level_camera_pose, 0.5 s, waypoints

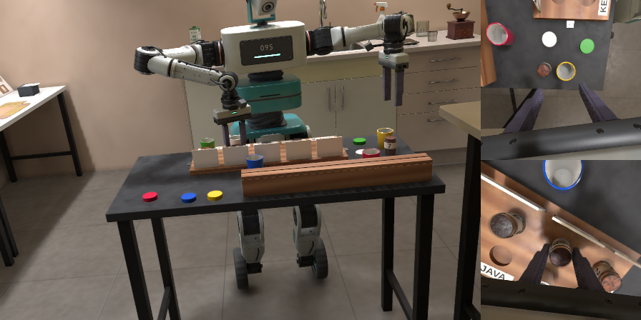R -74 592 1612, 0 100 0, -94 0 -35, 47. L 493 458 1622, 0 100 0, -17 0 99, 74. Base. Camera 642, -4 36 93, 99 10 0
R482648653500600500406500465047 L623614656500600500483500599074 B500500500

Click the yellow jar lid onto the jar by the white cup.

R482645653500600500406500465060
